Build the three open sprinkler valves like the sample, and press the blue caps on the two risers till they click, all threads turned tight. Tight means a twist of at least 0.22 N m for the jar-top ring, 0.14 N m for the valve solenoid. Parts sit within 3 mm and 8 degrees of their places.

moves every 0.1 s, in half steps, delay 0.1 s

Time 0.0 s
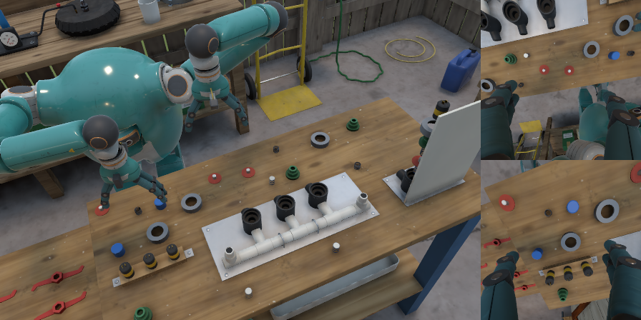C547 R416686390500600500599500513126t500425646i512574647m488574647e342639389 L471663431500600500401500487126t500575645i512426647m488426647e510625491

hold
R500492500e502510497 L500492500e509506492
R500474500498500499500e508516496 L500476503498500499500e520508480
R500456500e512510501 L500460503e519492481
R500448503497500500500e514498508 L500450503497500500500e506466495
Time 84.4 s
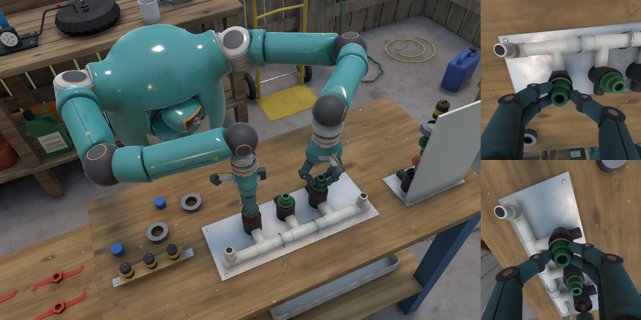C547 R489695387500600500489500599025t500479645i512519646m488521647e415645384 L537695405500600500403500477024t500521645i512480646m488480647e562643475

R499524498 L498512504503500493500
R500520500 L498516501
R501516502 L500520500
R500514500 L500518500
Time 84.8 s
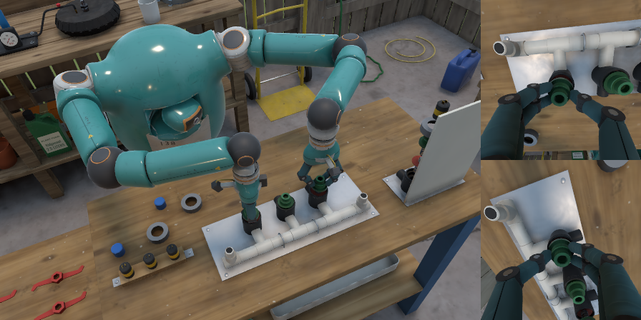C547 R489700386498600505489495599025t500479645i512519646m488521647e415648384 L536698406504600501403505477024t500521645i512480646m488480647e562644474

R500512500 L500518500
R500508500 L500516500
L500512500
R500502500 L500506500
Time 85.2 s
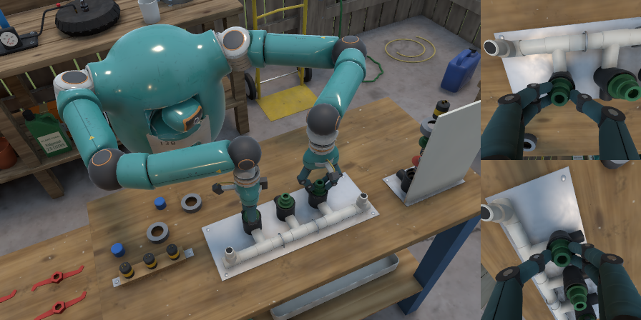C547 R489702386498600505489495599025t500479645i512519646m488521647e415649384 L536702406504600502403505477024t500521645i512480646m488480647e562646474

L500504500
hold
hold
hold
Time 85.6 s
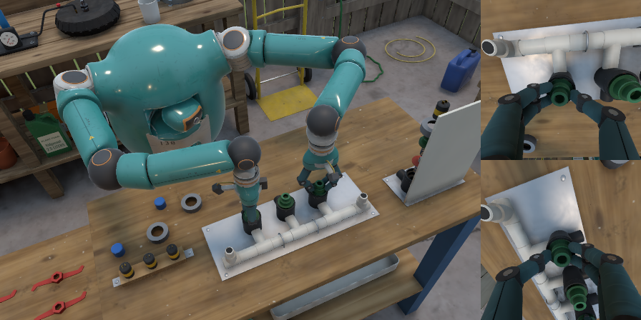C547 R488702386498600505489495599025t500479645i512519646m488521647e415649384 L536702406505600501403505477024t500521645i512480646m488481646e562646474

hold
hold
hold
hold
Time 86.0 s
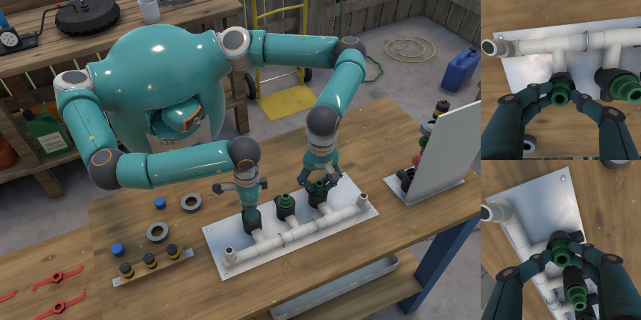C547 R488702386498600505489495599025t500479645i512519646m488521647e415649384 L536702406505600501403505477024t500521645i512480646m488481646e562646474

hold
hold
hold
hold
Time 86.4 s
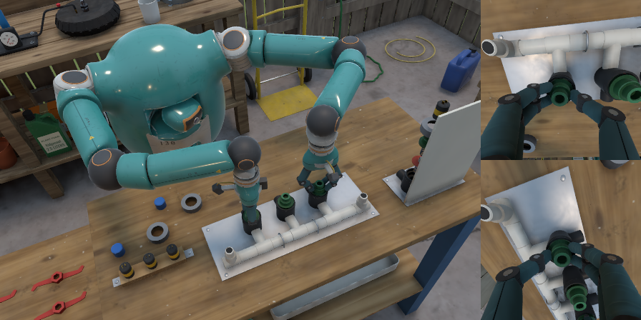C547 R489702386498600505489495599025t500479645i512519646m488521647e415649384 L536702406505600501403505477023t500521645i512480646m488481646e562646474

Ri500496499 Li500507498m500507498
Rt500504499i500498500m500495499 Lt500495499i500503499m500503499
R500500500t500499500i500501500m500501500 L500502500t500501500i500499500m500499500
Rt500498500i500502500m500502500 Lt500502500i500498500m500498500
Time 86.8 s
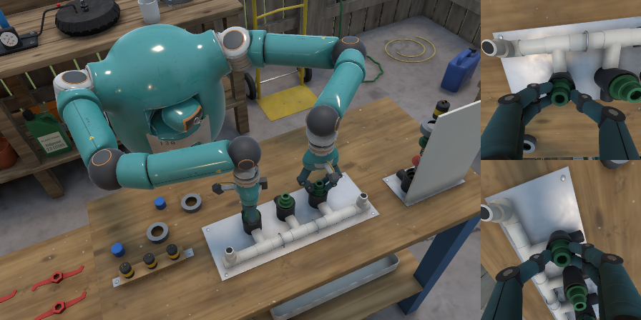C547 R489702386498600505489495599025t500478645i512519646m488522647e415649384 L536702406505600501403505477024t500521645i512480646m488481646e562646474

R502498499t500497500i500503500m500503500 L503498501t500503500i500497500m500497500
R502484499t500496500i500504500m500505500 L501484502t500504500i500496500m500496500
R500468500t500491500i500509500m500509500e500476500 L500468500t500509500i500491500m500490500
R496460501t500484500i500517500m500516499e499470498 L499460503500498500500t500516500i500484500m500483500
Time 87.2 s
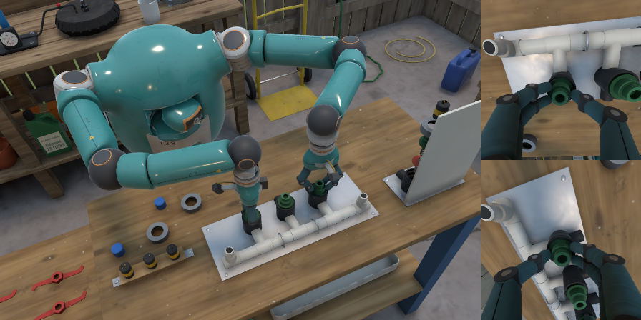C547 R489699386499600505489495599032t500475645i512523646m488525647e415647384 L536699406504600502403505477031t500525646i512476646m488477646e562645474

R490462500500498500500t500483500i500519500m500517499 L502464511500494500500t500517500i500482500m500481500
R466470496500490500500 L510470539500480500500t500513500
R437478497500480500500t500493500i500508500 L518478573500462500500i500492500
R404488497498470501500 L525488604499442503500m500497500
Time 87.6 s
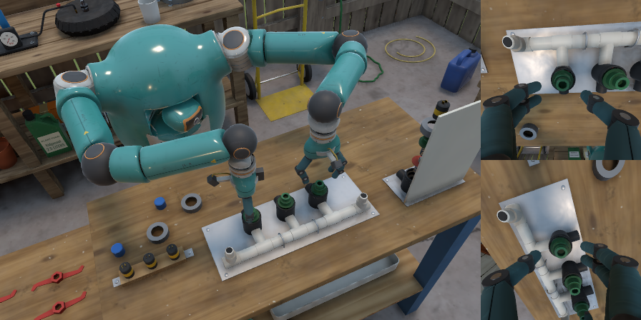C547 R483692386498600504484496599066t500458645i512541646m488541646e408644380 L538692412504600502406504466066t500542646i512459646m488459646e563640483

R383494495497464499500 L529494625499430503500
R375498493497458499500 L532500636499422503500
R373500494499456498500e374502479 L531504634498420504500
R370504494499456498500e370500489 L529520625499420503500
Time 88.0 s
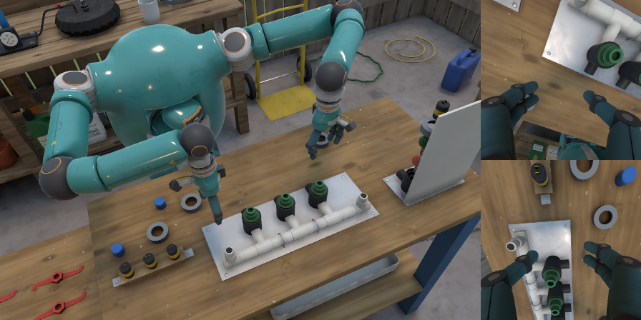C547 R459691385499600501457498590070t500456645i512543646m488543646e383645373 L544691439501600501437501423069t500544646i512457646m488457646e560625515

R373510494497456499500e369504499 L528538612498422501500e437434606
R387530494498456501500 L519560581500426500500e456464564
R406546494500458500500 L513572551500430500500
R433562494500460500500 L510564525503448501500
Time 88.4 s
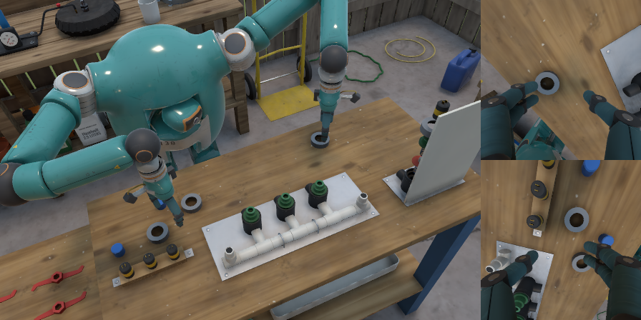C547 R432695384500600500430500571070t500456645i512543646m488543646e357648375 L549701460500600499489499401069t500544646i512457646m488457646e550615530

R459568496500464500500 L504544509500468500500
R480558499501474502500 L501524502500486500500
R493540500501484502500 L500510500
R500522500
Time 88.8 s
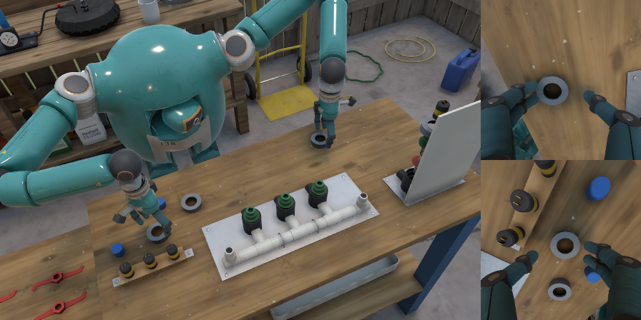C547 R424707383500600500415500553070t500456645i512543646m488543646e350654377 L550710463500600500510500401069t500544646i512457646m488457646e551616529

L502502499
R502502499
hold
hold
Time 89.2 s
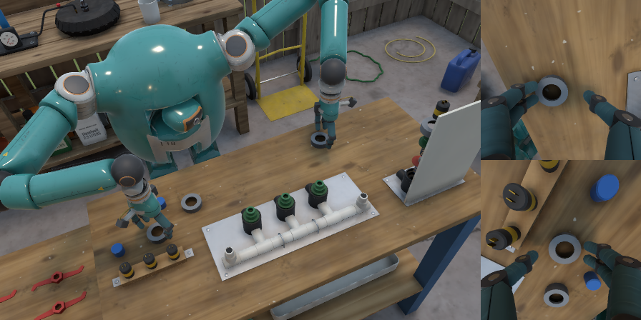C547 R425710383500600500414500552070t500456645i512543646m488543646e350654377 L550710463500600500510500400069t500544646i512457646m488457646e551616529

hold
R496502505t500503500i500498500m500498500 L492502510500498500500t500498500i500502500m500502500
R493506512t500509500i500494500m500493500 L486502519t500492499i500506500m500506500
R494514509t500504500i500497500m500497500 L488502518t500497500i500503500m500503500
R498522504t500510499i500492500m500492500 L492504513t500491499i500508500m500508500
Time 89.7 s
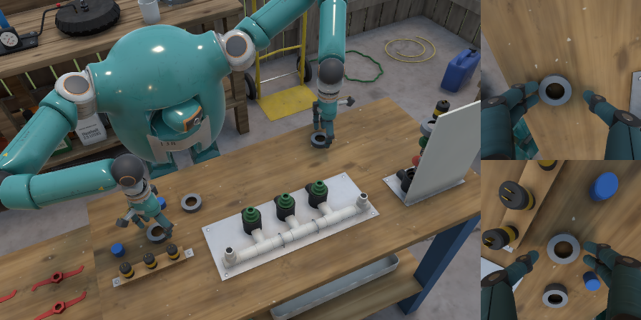C547 R424710385500600500414500552062t500461645i512540646m488540646e349655377 L548710465500600500511500401063t500540645i512460646m488460646e550615530

R500524500t500497500i500501500m500501500 L496512508t500503500i500499500m500499500
R500522500m500502500 L498520501
R500518500 L500524500
R500514500 L500522500
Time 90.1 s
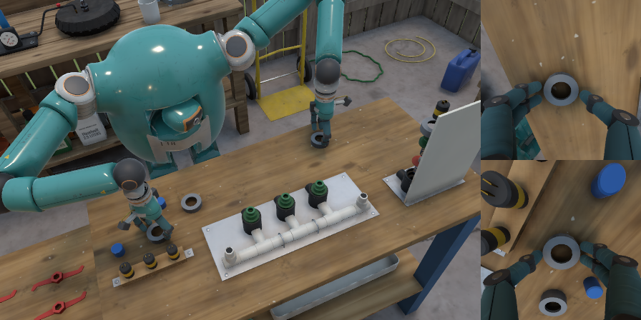C547 R423715385500600500414500552062t500460645i512539647m488539646e349658377 L547713466500600500511500401062t500540645i512461646m488461646e550615529

L500516500
L500512500
hold
L500502500
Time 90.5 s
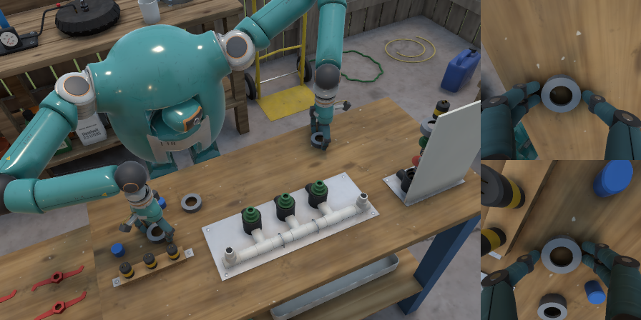C547 R423717385500600500414500552064t500459645i512540646m488540646e349658377 L547717466500600500511500401064t500542645i512460646m488460646e551616528

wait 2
R500502500t500505500i500495500m500495500 L500502500t500495500i500505500m500505500
hold
Rt500505500i500495500 L500502500
R500498500t500505500i500495500m500495500 L500498500t500495500i500505500m500505500
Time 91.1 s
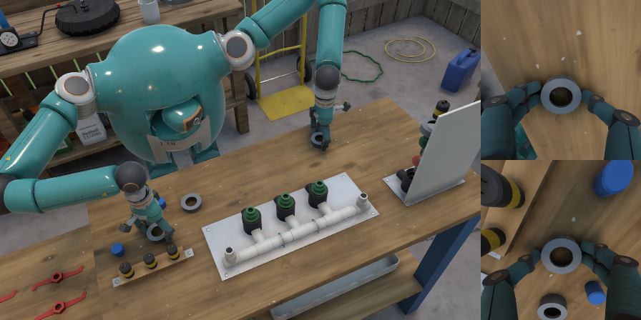C547 R423717385500600500414500552057t500463646i512536647m488537646e349658377 L547717466500600500511500401057t500538645i512464646m488464646e552616528

R500484500t500501500i500495500m500495500 L500484500500498500500t500495500i500505500m500505500
R503462501t500506499m500496500 L499464498500494500500t500501500m500500501
R510432500500498500500t500519495i500487497m500487497 L497434492500478500500t500488498i500508499m500509499
R520408501t500533489i500478494m500478494e525448490 L497410481500456500500t500474493i500518496m500519496
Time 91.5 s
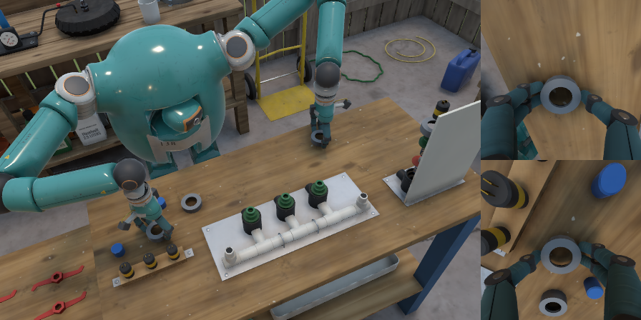C547 R424711385500600500414500552054t500463646i512534647m488535647e350654377 L547712466500600500515500401055t500538645i512466647m488465647e549614531

R543404502500496500500t500535487i500474493m500474493 L494408463500434500500t500463487i500526493m500527492
R567416503500494500500t500535487i500473492m500472492 L491418441501416502500t500466488e526524475
R593442502500494500500 L487440417501406502500t500465487i500528492m500529491
R610466502500494500500 L486464401501406502500
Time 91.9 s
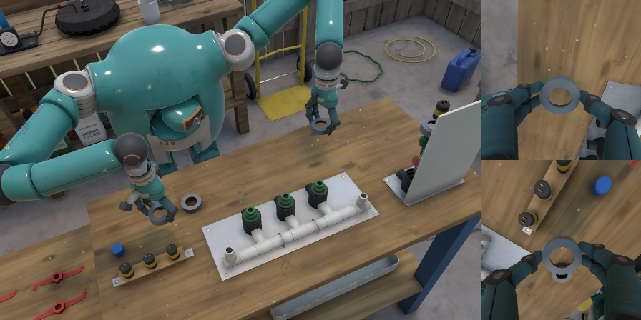C547 R435692385500600500413500549051t500466645i512533646m488534646e366645374 L545692456500600499563499423050t500534645i512467646m488466647e553617526

R619486504500494500500 L484484390501404502500
R623496503500494500500 L482494384501404502500
R626500504499494498500 L481500380500402500500e532576365
R626502504499494498500 L481502380500400500500e512558368
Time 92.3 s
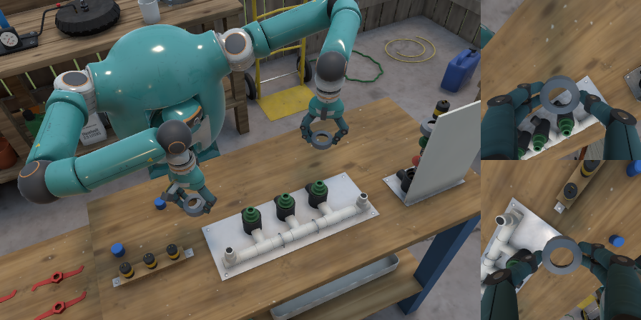C547 R461689386499600501410499544051t500466645i512533646m488534646e393645375 L542689431499600500599501483050t500534645i512467646m488466647e564635499

R616506503499494498500 L480504393500406500500
R599508503499494498500 L484510409500416500500
R572512502 L489514437500436500500
R543514500499498498500 L493514461500458500500
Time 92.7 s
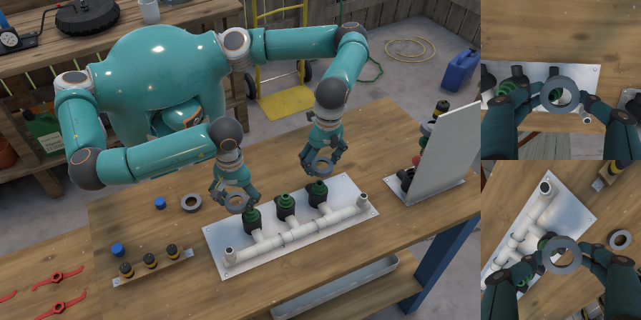C547 R485690387499600501409499540051t500466645i512533646m488534646e413644383 L538691409500600500588500547050t500534645i512467646m488466647e563642478

R519516499 L496514483500480500500
R506516498 L498514494
R502512499499500498500 L500512500497500499500
R500508500 L501508502
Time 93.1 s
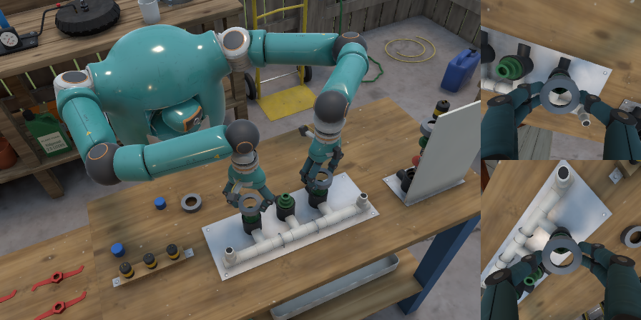C547 R489693387500600500408500540051t500466645i512533646m488534646e415645384 L537694406500600500581500559050t500534645i512467646m488466647e562644476

L501504502
hold
hold
R499512498 L496502501
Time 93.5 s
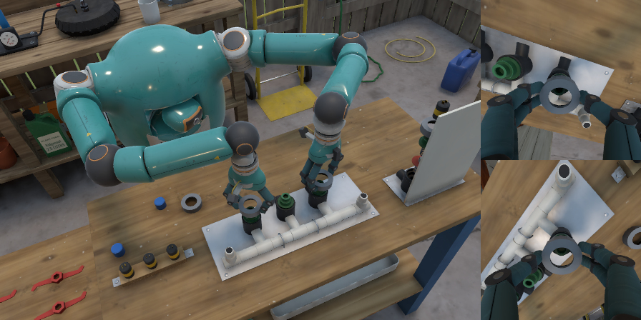C547 R489694387500600500408500540051t500466645i512533646m488534646e415646384 L538695406500600499581500559050t500534645i512467646m488466647e562644476

R498524497e496506498 L494506502
R498528497 L494514502
R499524498 L498520501
R500522500 L500524500
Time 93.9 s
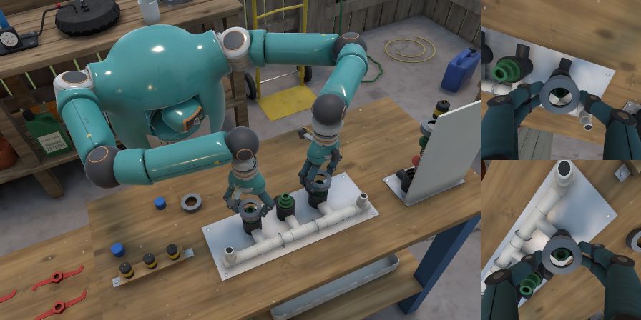C547 R489699386500600500408500540051t500466645i512533646m488534646e414648383 L537697406500600499581500558050t500534645i512467646m488466647e562645477

R500518500 L500524500
R500514500 L500520500
R500510500500508500500 L500518500
R498506501500546500500 L500514500
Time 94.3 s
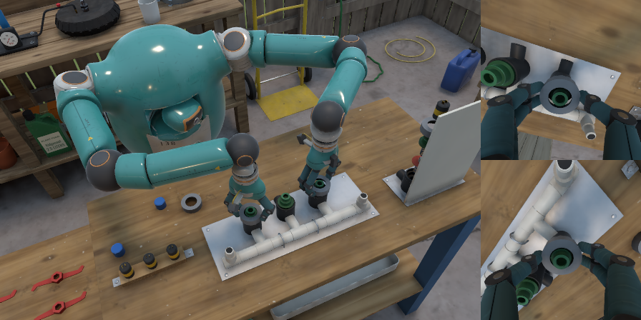C547 R489703386500600500409500541050t500466645i512533646m488534646e414650383 L537701406500600500581500558050t500534645i512467646m488466647e563647477

R497502499500588500500 L500510500500506500500
R497502499502608499500 L502504499500546500500
R497502499500612500500e496502498 L502502499500590500500
R497502499500612500500 L502502499500610500500
